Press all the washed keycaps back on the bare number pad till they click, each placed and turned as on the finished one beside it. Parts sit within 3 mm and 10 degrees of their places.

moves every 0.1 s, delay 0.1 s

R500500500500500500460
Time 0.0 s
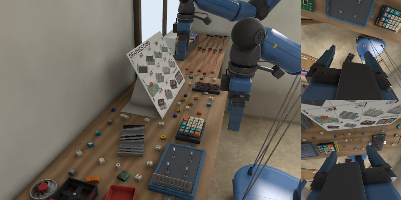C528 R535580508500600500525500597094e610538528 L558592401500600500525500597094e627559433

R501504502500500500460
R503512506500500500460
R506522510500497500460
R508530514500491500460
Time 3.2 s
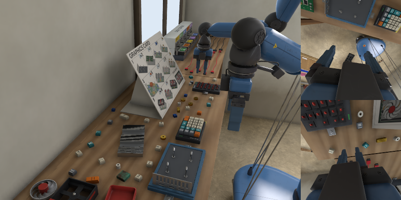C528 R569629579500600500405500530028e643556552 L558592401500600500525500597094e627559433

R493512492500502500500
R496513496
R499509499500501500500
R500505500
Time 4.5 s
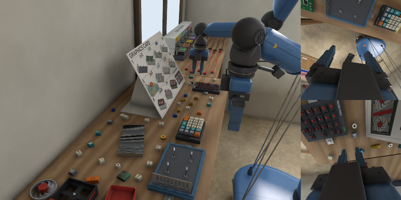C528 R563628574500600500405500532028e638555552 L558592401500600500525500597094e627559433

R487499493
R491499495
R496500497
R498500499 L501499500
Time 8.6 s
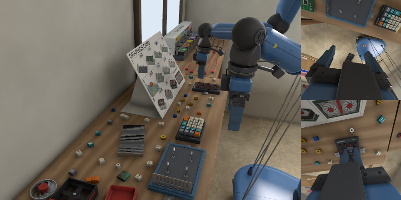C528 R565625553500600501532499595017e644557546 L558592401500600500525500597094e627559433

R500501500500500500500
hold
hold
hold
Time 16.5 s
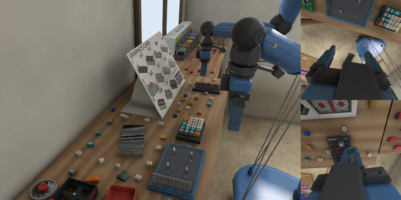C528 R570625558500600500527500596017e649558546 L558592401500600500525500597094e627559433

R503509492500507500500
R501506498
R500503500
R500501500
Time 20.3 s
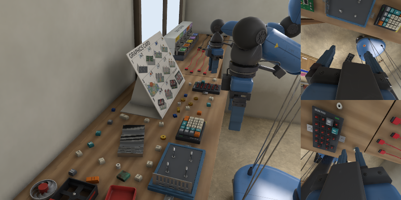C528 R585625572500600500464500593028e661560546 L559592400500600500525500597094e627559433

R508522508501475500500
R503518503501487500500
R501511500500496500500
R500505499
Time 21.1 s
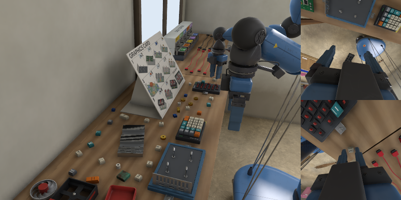C528 R588634575500600500437500578028e661560546 L558592401500600500525500597094e627559433

R501509499
R500506500
hold
hold
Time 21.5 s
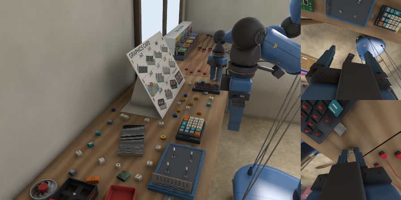C528 R589638575500600500437500578028e661560546 L558592401500600500525500597094e627559433

R500500500501501500485
hold
R500500500500500500500
hold
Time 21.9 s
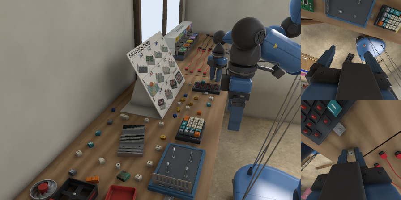C528 R589638575500600501438500579028e661560546 L558592401500600500525500597094e627559433

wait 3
R500500500500500500495
hold
hold
R500491499
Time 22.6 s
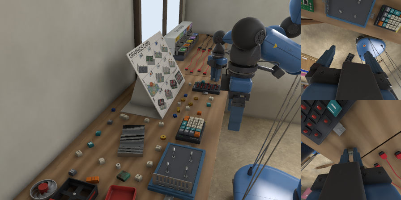C528 R589638575500600500438500578017e661560546 L558592401500600500525500597094e627559433

R500482499500502500500
R500478497500510500500
R499477493500520500500
R496479487500533500500
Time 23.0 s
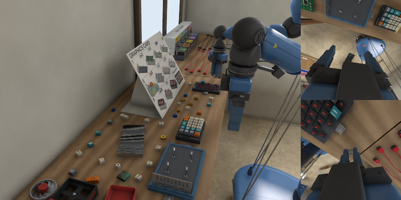C528 R588629573500600501451499587017e663560545 L558592401500600500525500597094e627559433

R494483482499543500500
R493488479499547500500
R492493477500548500500
R492496476500548500500
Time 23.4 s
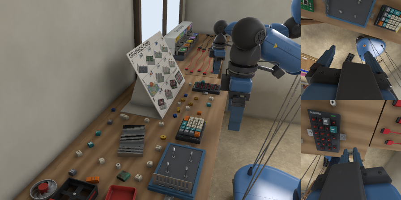C528 R585624564500600501519499598017e663560545 L558592401500600500525500597094e627559433

R492498476499548500500
R492499475499548501500
R492500475500548500500
R493501475500548500500
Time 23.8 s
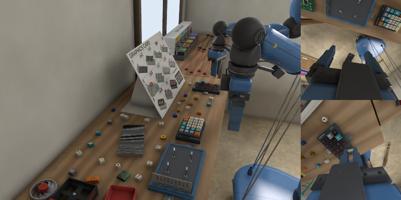C528 R582623555500600500574500567017e662560544 L558592401500600500525500597094e627559433

R493501476500548500500
R492502476499548501500
R492503476499546501500
R494506480500537500500
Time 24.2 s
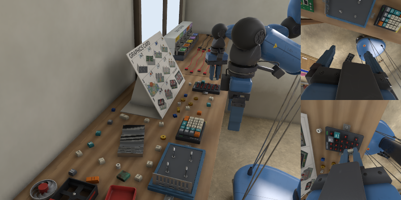C528 R578624542500600500600500492017e658560543 L558592401500600500525500597094e627559433

R496509485500527500500
R497509492500515500500
R499506498
R500503500
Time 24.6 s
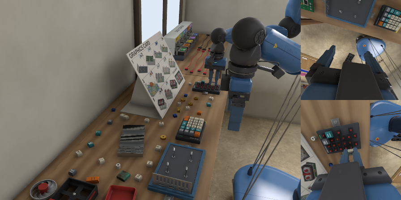C528 R577628538501600501594500467017e656560543 L558592401500600500525500597094e627559433

hold
hold
R501504501
R502508501
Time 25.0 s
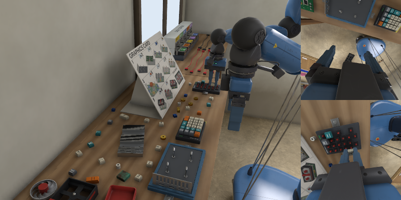C528 R577628538500600500594500467017e656560543 L558592401500600500525500597094e627559433

R502509501
R501507500
R500505500
R500503500499500501510
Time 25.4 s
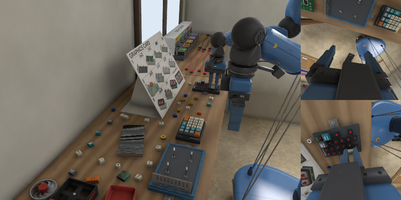C528 R578632538501600500594500467017e656560543 L558592401500600500525500597094e627559433

R500501500499500501504
R500500500500500500500
hold
hold
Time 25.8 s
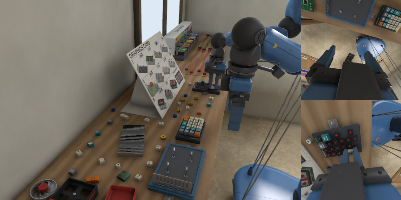C528 R578633538500600500594500467025e656560543 L558592401500600500525500597094e627559433

hold
R500499500
R501495500
R502491499
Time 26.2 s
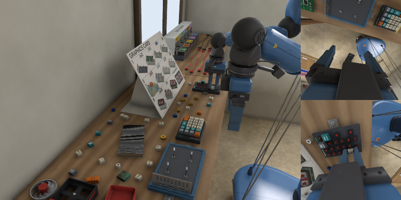C528 R578632538500600500594500467021e656560543 L558592401500600500525500597094e627559433

R507493498500500499500
R511498496499500497500
R508506497
R503512499
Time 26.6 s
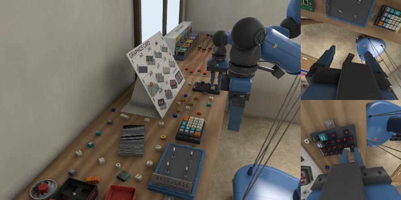C528 R581631537502600499594498467021e658560543 L558592401500600500525500597094e627559433

R501515500
R502519500
hold
R502519501
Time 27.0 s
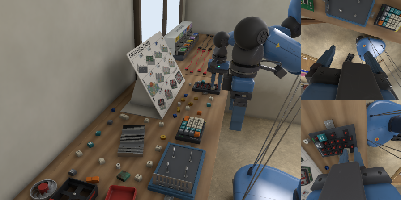C528 R581631537500600500594500467021e658560543 L559592400499600500525500597094e627559433

hold
hold
R502502502499500498500 L495491501496500507500
R502486506500499500508 L493482500494499514460
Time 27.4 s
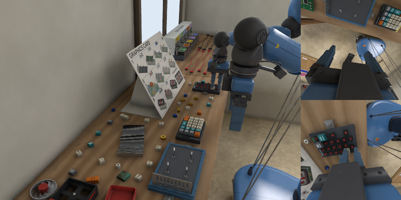C528 R581631537500600500594500467022e659560543 L559592400498600499525501597094e627559433

R501478518500496503500 L494479502496497511460
R502479532500491505500 L498479504498493506460
R500488544502485507500 L498481508500489506500
R495495552504481509500 L495485512501486508460
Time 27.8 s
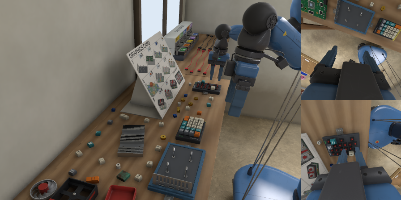C528 R581623551493600501598507480028e665560544 L556582402482598492514510599068e632560435

R493499559507479510500 L491491515501485513460
R492499563510479509500 L488494517500485518500
R495495564512479508500 L489492517501485520500
R500487562513480507500 L491488516503487521500
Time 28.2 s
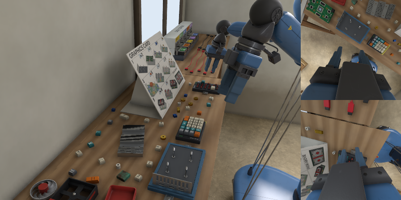C528 R578622577478597508597521514028e666560544 L551578409461591487488509599041e642560440

R507473554515481506500 L493484513503490517500
R513461546516481505500 L494482510503493512500
R517452537517481503500 L495482508503496507500
R519447530518481502500 L497483507
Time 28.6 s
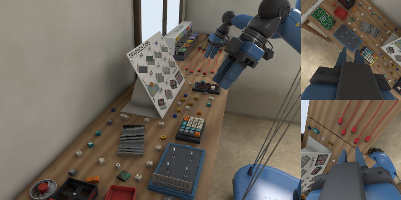C528 R583606598466592521586521546028e669560542 L549570414446583485475501597028e648560441

R520445523518482501500 L497485505501501500500
R520444518518483500500 L498489504501501500500
R520446514516487499500 L499494502
R519449510512491499500
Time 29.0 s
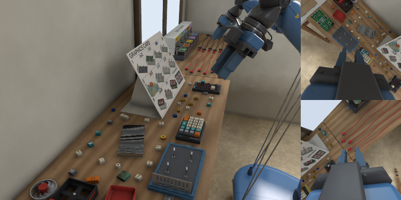C528 R592582607458584534571507570028e674560538 L548565416445583486475500597028e645560440

R516458506507496498500 L501500500
R512467504
R507477503501500499500
R504486502
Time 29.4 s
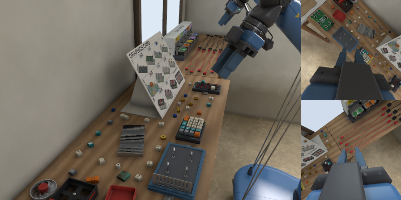C528 R597568609458582538568501573028e672560539 L548565416445583486476500597028e645560440

R502494501
hold
hold
B501499500
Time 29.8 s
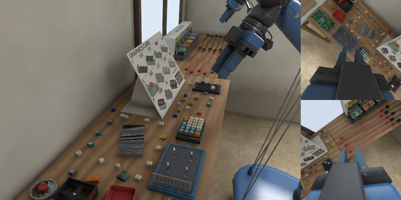C528 R598565609459583538568500573028e671560540 L548565416445583486476500597028e645560440

B506492500
B514480500
B522468500
B526462500
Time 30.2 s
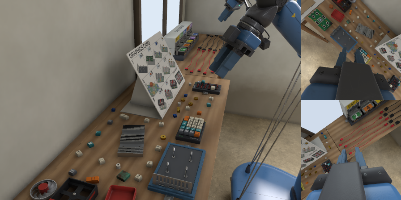C528 R596564616458582539568500573028e668560549 L545566423445583487476499597028e642560449

B526464500
B520472500
B509486500
hold
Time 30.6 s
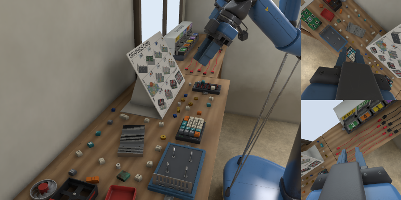C528 R588567636459583537568501573028e662560564 L538565443446583485476501597028e637560464

hold
hold
hold
L497499507
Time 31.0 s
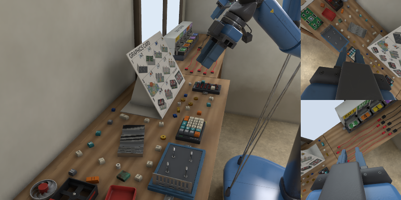C528 R591564629458582539568500573028e663560562 L541566436445583487476499597028e637560462

hold
hold
hold
hold
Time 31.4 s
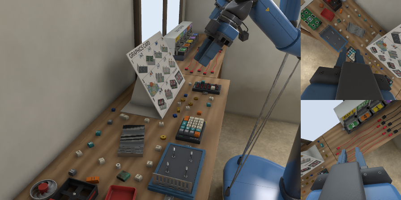C528 R589566633459583538568500573028e663560563 L539565440445583486476500597028e637560463

hold
R500502500 L500502500
R499510503e500509500 L499508503e500509500
R499518503e499518501 L499516503e499518500
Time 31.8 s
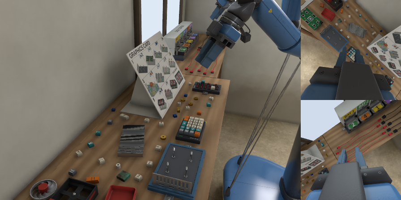C528 R590567632458582539568500573028e663561562 L540567438445583486476500597028e637561463

R500522501e500522500 L500521501e500522500
R500524499e502521498 L500525499e503521501
R501524498e502520498 L501525498e503520501
R501520499e501520499 L501521499e501520500
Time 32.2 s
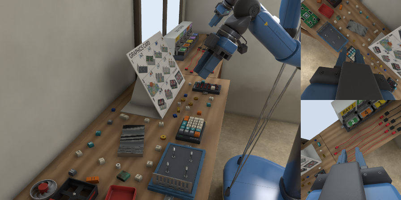C528 R590578632459583538568500573028e663571562 L540578439445583486476500597028e638571463

R500520500e500520500 L500520500e500520500
R499520501e500520500 L499519501e499520500
R499519501e500520500 L500519501e499520500
R500519500e500520500 L500519500e500520500
